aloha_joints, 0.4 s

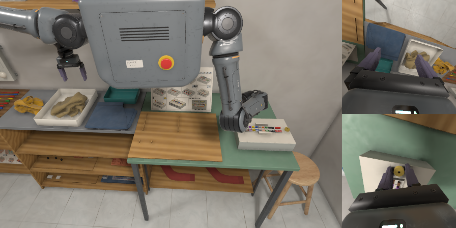R joints -23 7 41 94 -66 -68 100, 200 -463 78, 1 0 -100, 96 29 1, 34. L joints -12 102 -5 128 -69 -1 128, 310 436 378, 0 0 -100, 0 100 0, 94. Torso joints 742. Base. Camera -668 -65 926, 77 0 -64, -2 -100 -3
[-0.210, 1.781, -0.084, 2.231, -1.210, -0.015, 2.242, 1.00, -0.402, 0.126, 0.716, 1.644, -1.146, -1.180, 1.747, 0.37, 0.742, 0.000, 0.000, 0.000]

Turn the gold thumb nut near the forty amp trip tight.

[-0.208, 1.782, -0.085, 2.231, -1.211, -0.014, 2.242, 1.00, -0.462, 0.305, 0.631, 1.757, -1.451, -1.063, 2.221, 0.37, 0.742, 0.000, 0.000, 0.000]
